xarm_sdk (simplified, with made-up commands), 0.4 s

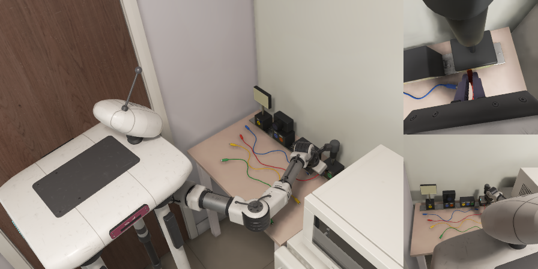R 805 -295 52, 45 -8 -89, -14 -99 1, 10. Base. Camera -216 -918 1378, 43 61 -67, 73 -67 -14
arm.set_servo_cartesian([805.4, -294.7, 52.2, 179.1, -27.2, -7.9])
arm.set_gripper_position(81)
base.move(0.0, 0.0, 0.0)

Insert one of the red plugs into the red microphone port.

arm.set_servo_cartesian([805.5, -294.7, 52.3, 178.9, -26.7, -7.8])
arm.set_gripper_position(166)
base.move(-0.3, 0.0, 0.0)
